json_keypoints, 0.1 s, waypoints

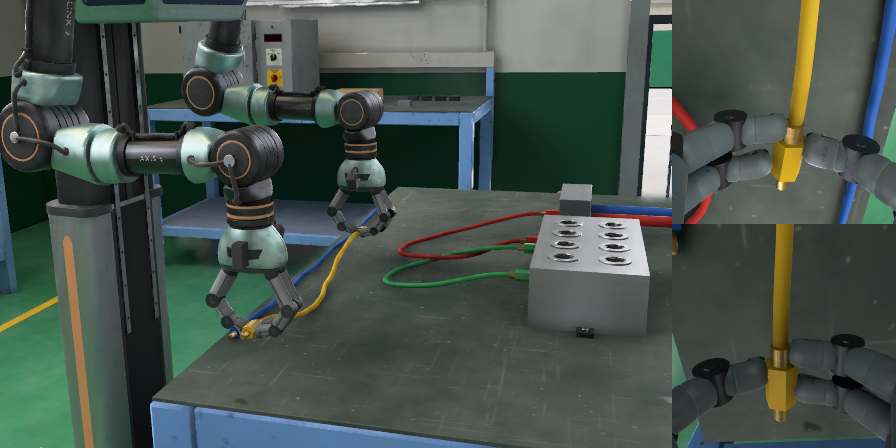R 325 -253 864, 0 0 -100, 99 11 0, 10, tips 0 -16 130, 12 10 130, -12 12 130. L 268 257 863, 0 0 -100, -99 -11 0, 11, tips 0 18 130, 12 -6 132, -12 -14 130. Base. Camera 823 -1104 1256, -40 89 -24, 91 40 -2
{"right": {"points": [325.4, -253.0, 984.3, 310.1, -254.9, 864.3, 340.2, -251.7, 864.2], "thumb": [0.0, -16.4, 129.7], "index": [11.5, 10.2, 129.6], "middle": [-11.5, 11.9, 129.6]}, "left": {"points": [267.8, 256.5, 983.5, 252.8, 255.0, 863.4, 283.8, 258.3, 863.6], "thumb": [0.0, 18.4, 129.7], "index": [11.5, -5.8, 131.6], "middle": [-11.5, -14.0, 130.1]}, "base": [0.0, 0.0, 0.000]}

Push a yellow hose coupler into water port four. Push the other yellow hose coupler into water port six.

{"right": {"points": [323.9, -246.6, 1032.3, 314.7, -248.2, 912.2, 334.5, -245.9, 912.3], "thumb": [0.0, -2.3, 121.7], "index": [11.5, 0.2, 124.7], "middle": [-11.5, 1.4, 124.6]}, "left": {"points": [268.7, 250.1, 1031.5, 259.0, 249.2, 911.5, 278.9, 251.4, 911.5], "thumb": [0.0, 11.5, 126.8], "index": [11.5, 0.2, 128.7], "middle": [-11.5, -9.9, 128.1]}, "base": [0.5, 0.2, 0.000]}
